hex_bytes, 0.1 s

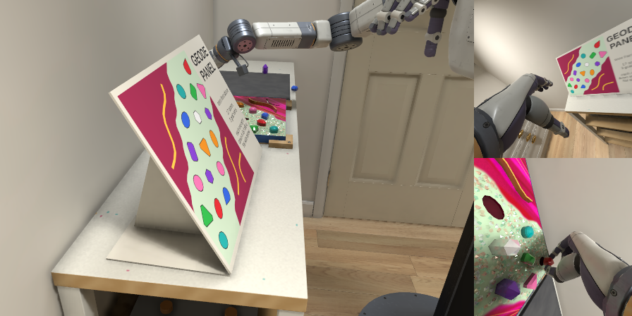R -112 358 1169, -17 84 52, -95 0 -31, 7, tips 16 30 124, 16 60 126, 7 45 63, -10 43 56, -22 42 51. L 250 95 585, -32 94 -13, 86 35 37, 96, tips 15 12 123, 21 -106 124, 4 -106 125, -13 -107 122, -28 -104 102. Base. Camera 1257, 1 45 89, 100 -2 0

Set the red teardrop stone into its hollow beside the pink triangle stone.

80C7FC8128057EC7FEFFF800800800800800800800800800800800800800800800800800800800800800000800800800800800800800800800800800800800800800800800800
